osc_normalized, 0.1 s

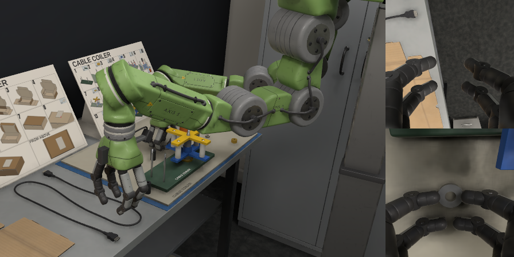R 542 -49 5, 0 0 -100, 13 99 0, 22, tips 18 -18 130, 18 20 130, -18 11 129, -18 -11 129. L 336 565 202, 1 0 -100, -96 28 -1, 35, tips 18 25 147, 18 -25 147, -18 -25 147, -18 25 147. Base. Camera -95 1259 737, 34 -85 -41, -91 -40 7

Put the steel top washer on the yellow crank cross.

[0.002, 0.000, 0.032, 0.000, 0.000, 0.000, 0.89, 0.000, 0.000, 0.000, 0.000, 0.000, 0.000, 0.000, 0.000, 0.000, 0.000, 0.000, 0.000, 0.000, 0.000, 0.000, 0.000, 0.000, 0.000, 0.44, 0.000, 0.000, 0.000, 0.000, 0.000, 0.000, 0.000, 0.000, 0.000, 0.000, 0.000, 0.000, 0.000, 0.000, 0.000]
